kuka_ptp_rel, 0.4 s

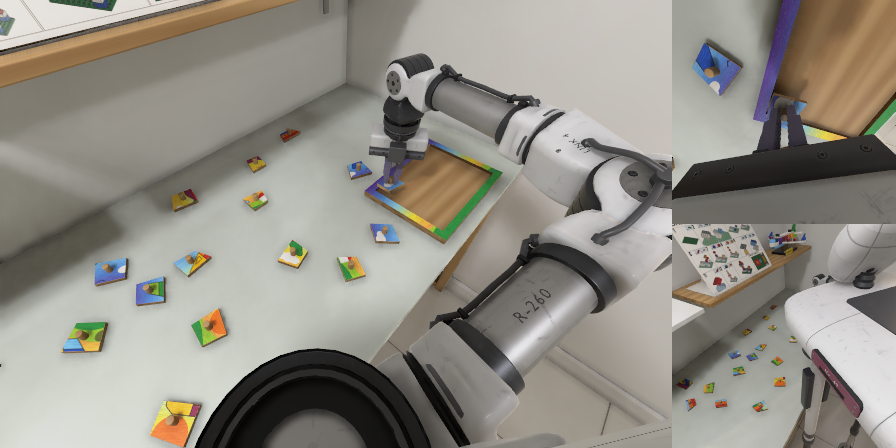R joints 73 106 -94 95 106 -85 41, 722 -229 53, 0 -1 -100, -35 -94 1, 11. Torso joints 481. Base. Camera 245 -14 507, 62 -11 -77, -18 -98 0

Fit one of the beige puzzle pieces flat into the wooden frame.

PTP_REL {A1 -0.05, A2 -1.13, A3 -0.83, A4 0.40, A5 -1.22, A6 0.82, A7 0.33}
GRIP(0.0)
